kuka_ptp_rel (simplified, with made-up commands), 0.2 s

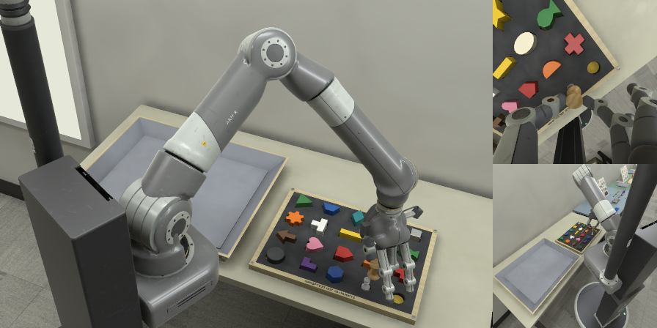R joints -11 51 -46 105 34 53 36, 545 -222 918, -2 -3 -100, -34 -94 3, 27, tips 0 -27 176, 30 100 174, 0 23 178, -30 107 171. Torso joints 839. Base. Camera -369 -734 2042, 52 57 -64, 75 -66 2

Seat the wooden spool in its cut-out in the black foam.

PTP_REL {A1 4.86, A2 3.54, A3 0.34, A4 -6.55, A5 -0.98, A6 3.23, A7 -1.92}
GRIP(12.3)
SET_ring({ring_x 0.0, ring_y -3.2, ring_z 1.7})
